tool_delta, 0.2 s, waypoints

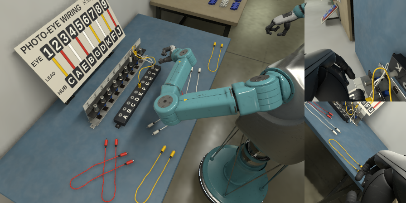R 657 716 979, 0 100 0, -97 0 25, 14, tips 17 26 106, 17 67 108, 6 44 74. L 37 752 847, -77 58 25, -29 3 -96, 14, tips 18 -27 107, 17 -68 108, 6 -44 74. Base. Camera 909, 0 80 60, 100 0 0

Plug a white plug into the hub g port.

R501500500500500501499t500500500i500499500m500500499 L539489481471536472499t500500500i500500500m499501500 B500500500
